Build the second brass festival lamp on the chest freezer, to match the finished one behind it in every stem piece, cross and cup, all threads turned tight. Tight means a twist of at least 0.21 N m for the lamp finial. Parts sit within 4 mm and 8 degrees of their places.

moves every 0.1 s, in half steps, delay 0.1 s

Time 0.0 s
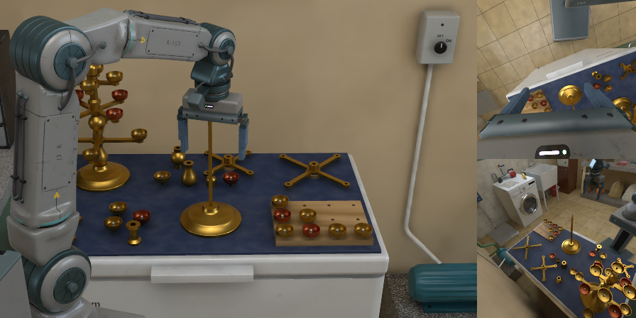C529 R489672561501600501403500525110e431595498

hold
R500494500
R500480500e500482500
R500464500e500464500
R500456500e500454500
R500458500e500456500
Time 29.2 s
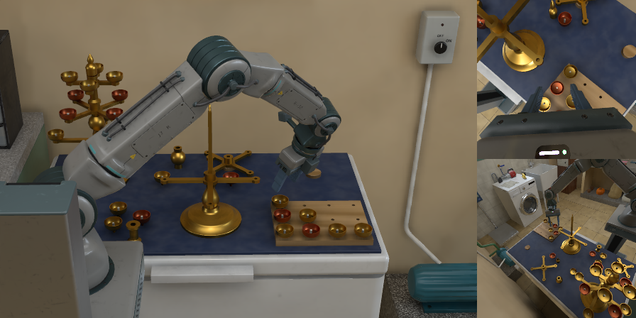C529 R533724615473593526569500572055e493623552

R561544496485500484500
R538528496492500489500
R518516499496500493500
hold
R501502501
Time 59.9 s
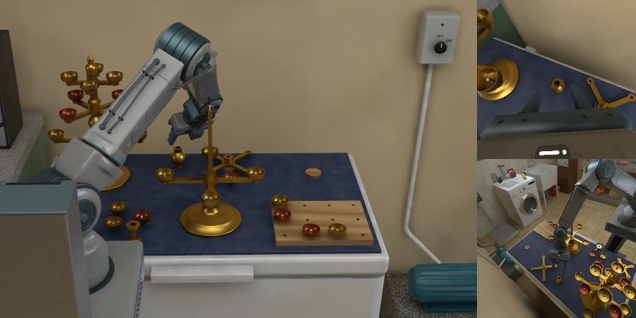C529 R463727682468579553586500551055e473627583

R487538524500500500500
R484540527
R486534523
R489526517
R494514508
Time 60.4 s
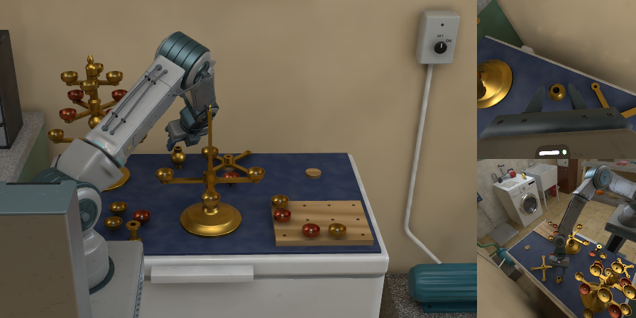C529 R460736688468579553586500551046e472634589

hold
hold
hold
R500500500500500500460
R500500500500500500460
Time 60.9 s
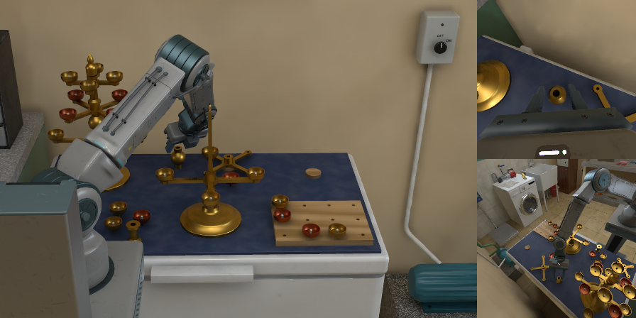C529 R459737689468579553586500551045e472636590

R500500500500500500468
hold
R501496499
R503478497
R507456493500498500500
R521430479500496500500
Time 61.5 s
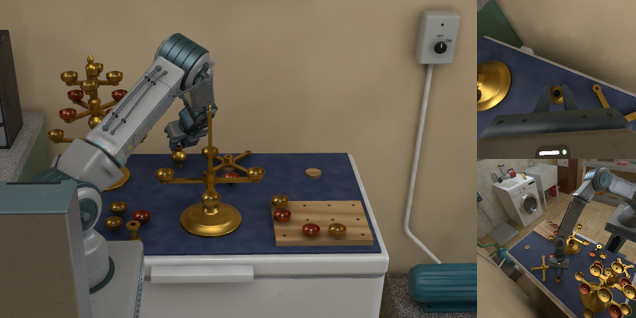C529 R460735689468579553586500551023e472635590

R538414462500492500500
R554408449500488500500
R557414441501486501500e522454436
R558420437501486501500e523460435
R560422435500486500500e517462438
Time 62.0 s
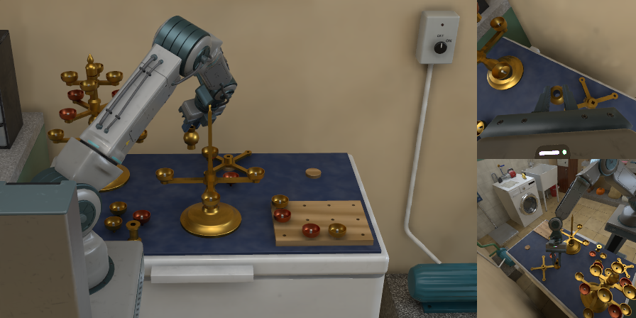C529 R471714677464579550581500559023e473622578

R557422432500484500500
R555422431500484500500
R553422428500484500500
R550422425501484501500
R543422424501484501500
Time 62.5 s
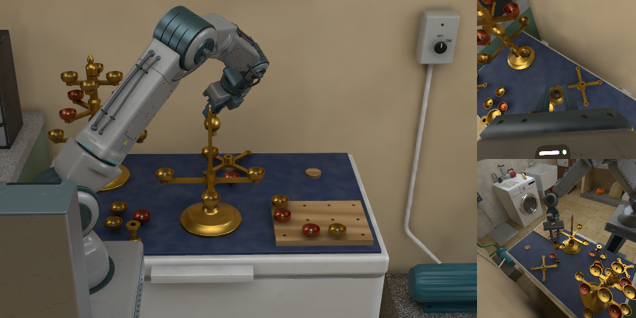C529 R485694659458579544572500569023e476612563

R539420422500484500500
R531418421500484500500
R526416418500482500500
R519416417501482501500
R513416417501484501500e480472449
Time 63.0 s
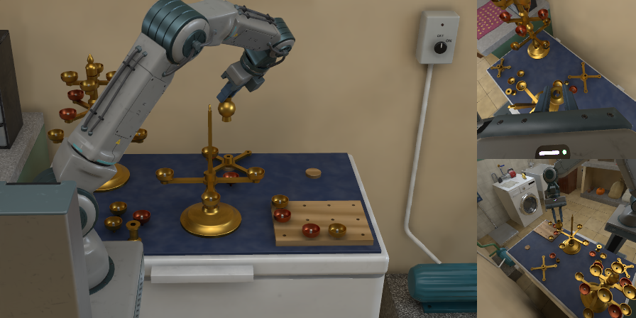C529 R494674638452579538562500579023e473604549

R509416415500484500500
R509418415500484500500
R506428426500486500500
R506442441501488501500
R504462462
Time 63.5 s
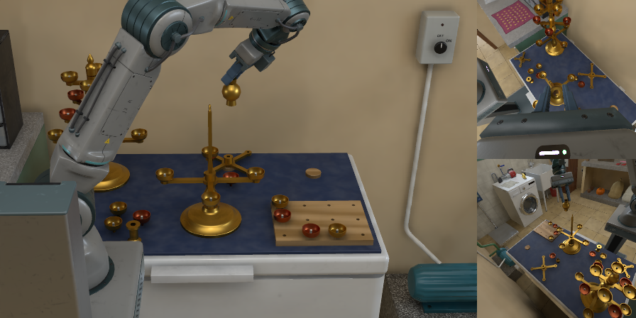C529 R496654617448579531551500586023e466597538

R503480480500496500500
R501492493
hold
hold
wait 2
R483500508
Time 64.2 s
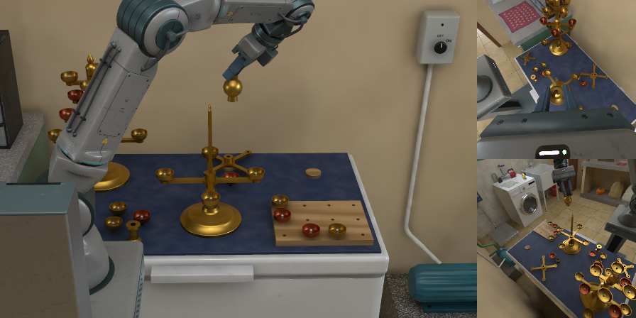C529 R497651613447579530549500587023e465595536

R465504518
R442510529
R436514535
R453522524
R476528513
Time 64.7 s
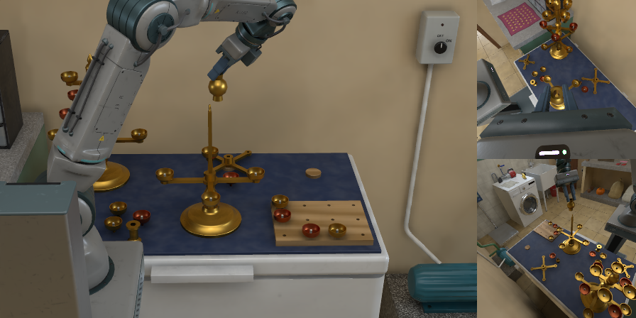C529 R487653619447579530549500587023e460593537

R494532503
R500530500e514506497
R500528500
R499524499
R499514499
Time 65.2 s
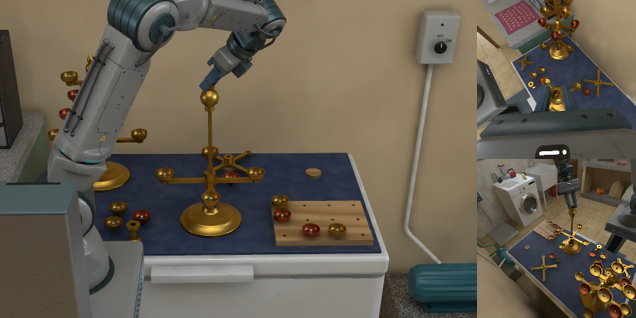C529 R484661621446579530549500587023e461594538

hold
hold
hold
R501516499
R500538500
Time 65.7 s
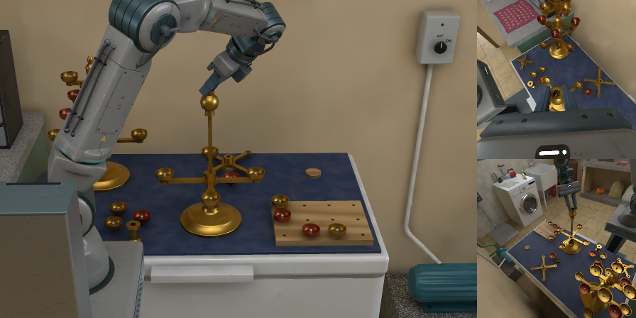C529 R483663621447579530549500587023e461594538

R500564500
R500578500
R500586500
R500586500
R500586500e541526510
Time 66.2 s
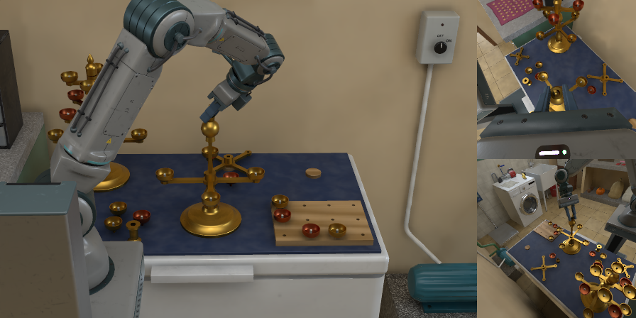C529 R484683621446579530549500587023e467597540

R499582501
R499568501
R499550501
R499532501
R499522501
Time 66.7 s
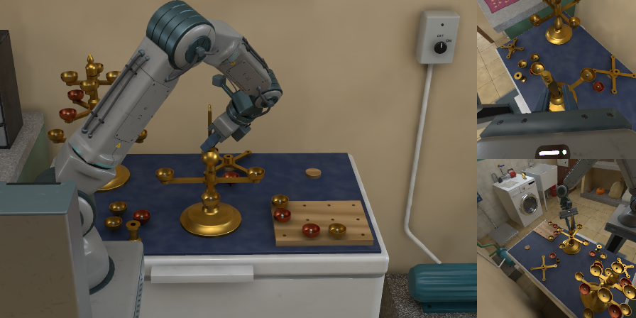C529 R484701621447579530549500587023e476604543

hold
hold
R499504501500500500523
hold
hold
